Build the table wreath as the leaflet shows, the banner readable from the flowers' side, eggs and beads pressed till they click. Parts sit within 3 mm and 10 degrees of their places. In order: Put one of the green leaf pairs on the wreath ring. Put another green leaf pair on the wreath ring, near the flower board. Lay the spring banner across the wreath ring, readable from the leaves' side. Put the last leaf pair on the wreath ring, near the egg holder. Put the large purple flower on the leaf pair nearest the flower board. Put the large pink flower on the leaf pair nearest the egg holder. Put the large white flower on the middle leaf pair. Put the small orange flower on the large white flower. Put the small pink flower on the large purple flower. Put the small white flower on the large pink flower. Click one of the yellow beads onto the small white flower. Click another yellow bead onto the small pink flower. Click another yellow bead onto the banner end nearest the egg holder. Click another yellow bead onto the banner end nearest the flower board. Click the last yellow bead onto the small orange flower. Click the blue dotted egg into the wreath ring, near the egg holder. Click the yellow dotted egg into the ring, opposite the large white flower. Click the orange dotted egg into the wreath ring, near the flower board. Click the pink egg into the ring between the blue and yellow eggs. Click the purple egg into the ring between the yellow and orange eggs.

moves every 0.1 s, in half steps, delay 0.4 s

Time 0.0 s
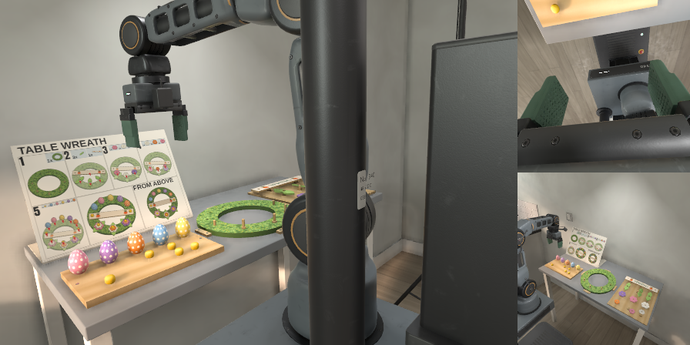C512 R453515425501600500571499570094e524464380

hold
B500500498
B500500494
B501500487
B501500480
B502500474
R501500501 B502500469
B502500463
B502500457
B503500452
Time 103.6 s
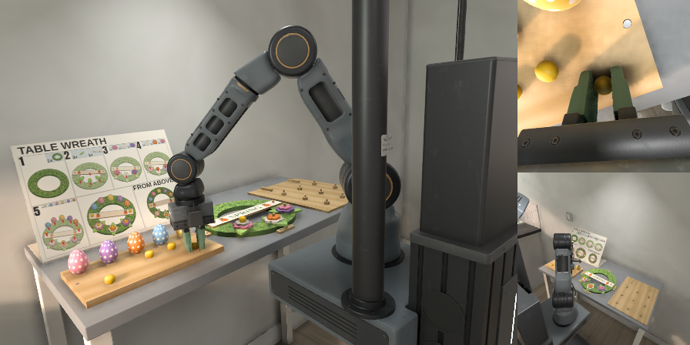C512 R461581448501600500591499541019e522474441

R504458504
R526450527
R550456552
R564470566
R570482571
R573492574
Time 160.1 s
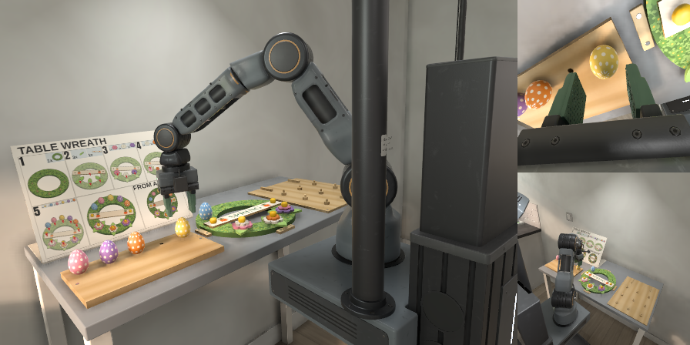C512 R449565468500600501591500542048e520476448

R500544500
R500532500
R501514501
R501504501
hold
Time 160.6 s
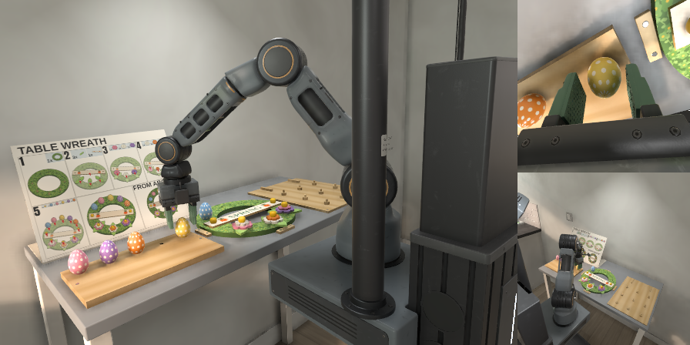C512 R449575468500600500591499542048e517478449

R500500500500500500479
hold
hold
hold
hold
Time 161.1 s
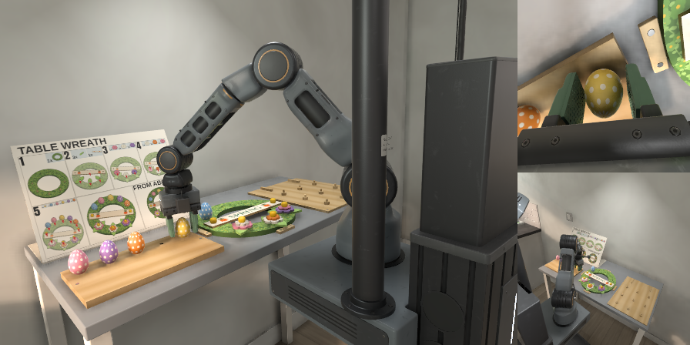C512 R449579469500600500591500542048e515480449

hold
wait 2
R500478500
R502454504
R508438527
R516434553
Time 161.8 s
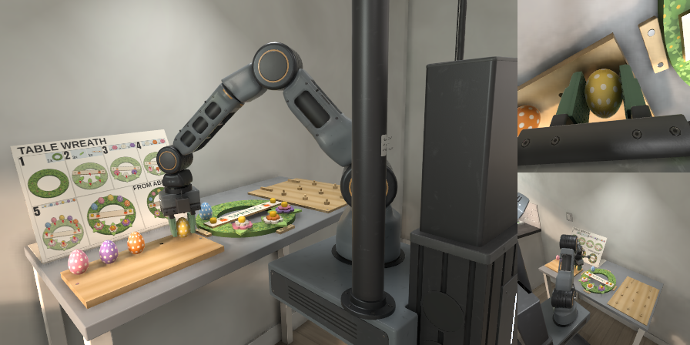C512 R449579468500600500591500542036e515480449

R524442574499502499500
R528456587
R529472595
R529482598
R530492599
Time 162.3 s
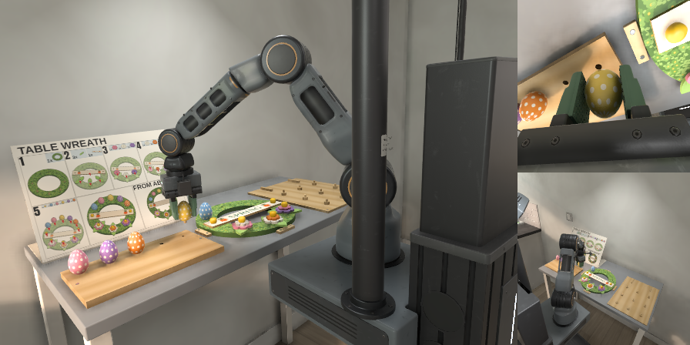C512 R451567474500600500591500542036e520476450

R532502601503502500500
R531514598
R531524595
R528540590
R524554580
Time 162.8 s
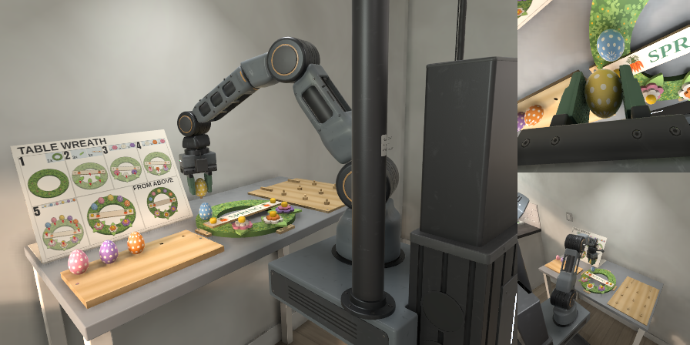C512 R459560499501600499591500541036e524476459

R517558557
R511552535
R505530515
hold
hold
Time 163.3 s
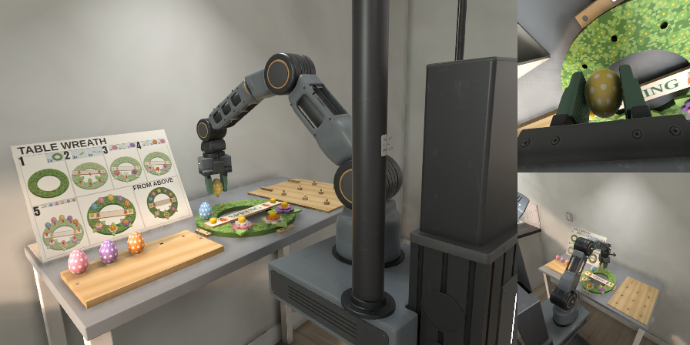C512 R467568524501600500592499540036e522483472

hold
R499504499
R500510497
R500520497
R499526499
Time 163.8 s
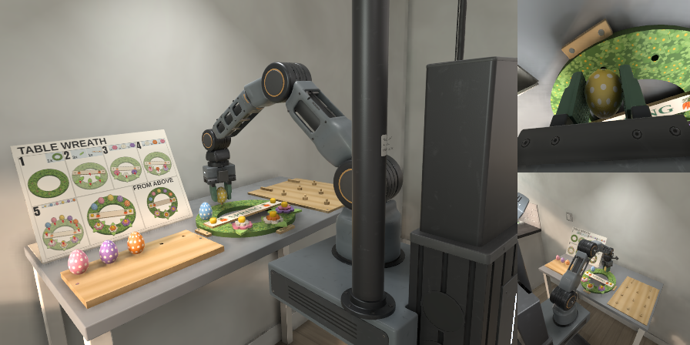C512 R468575529501600501592499540036e521487476

R500526500
R500522500
R500522500
hold
hold
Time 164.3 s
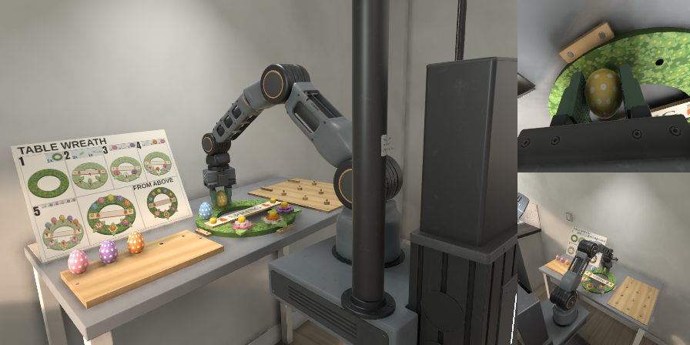C512 R468579529501600501592499540036e520488476

R500510500
R500500500
R500498500
hold
hold
hold
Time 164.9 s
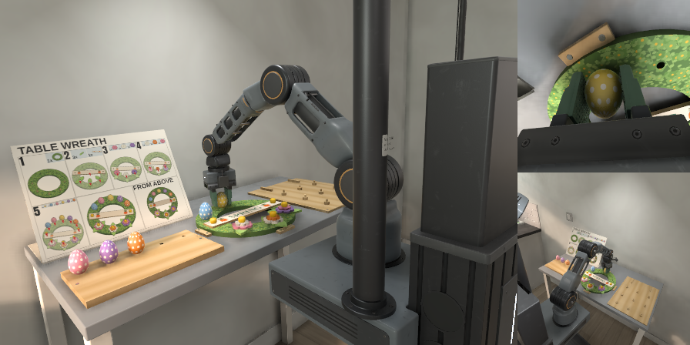C512 R468579529501600501592499540036e520488476

hold
R499496499
hold
R500496500
hold
hold
R500498500500500500512
R500500500
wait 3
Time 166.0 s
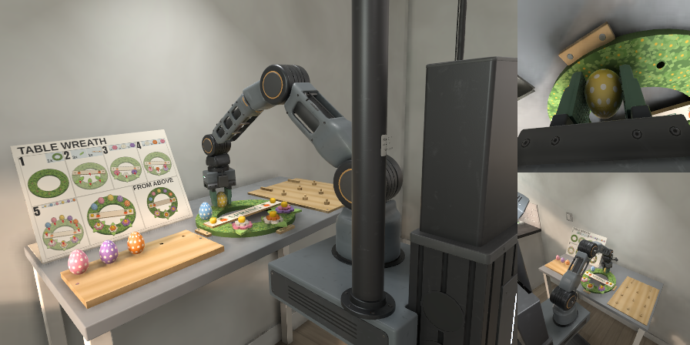C512 R468579529501600501592499540036e520488476

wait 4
R500502500
hold
hold
hold
R501470499
R498442496
